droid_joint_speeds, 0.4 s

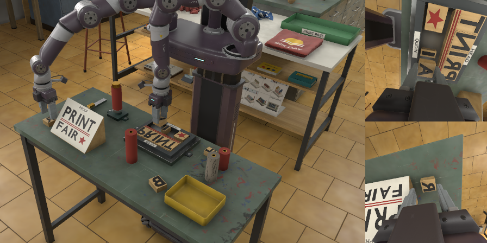R joints 28 80 15 44 0 42 -25, 518 -428 58, -1 1 -100, -5 -100 -1, 55. L joints -47 46 36 100 5 -4 132, 265 -29 79, 1 0 -100, 100 0 1, 41. Torso joints 837. Base. Camera 1273 764 937, -69 -46 -56, -59 81 5

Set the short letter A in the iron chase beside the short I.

[0.02, 0.28, -0.10, -0.22, 0.00, 0.04, -0.02, 0.42, 0.01, 0.19, 0.05, -0.17, -0.06, -0.06, 0.05, 0.99, 0.000, 0.000, 0.000, 0.000]
